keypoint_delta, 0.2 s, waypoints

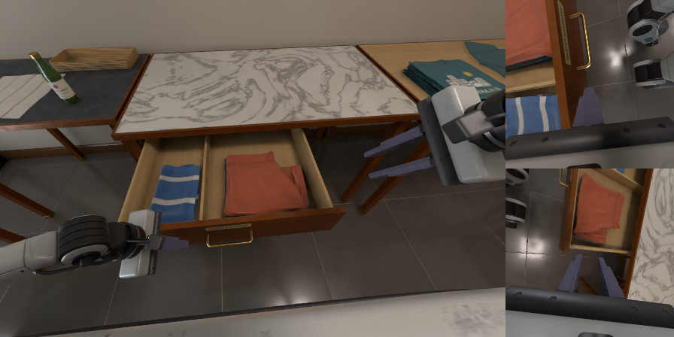R 255 310 255, -21 90 39, -9 -42 90, 34. L -196 556 166, 29 93 24, 10 22 -97, 0. Base. Head -5 52. Camera 636, 0 79 62, 100 0 0

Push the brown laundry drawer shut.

R500500500 L499509503499498509499497508 B500500500 E500500
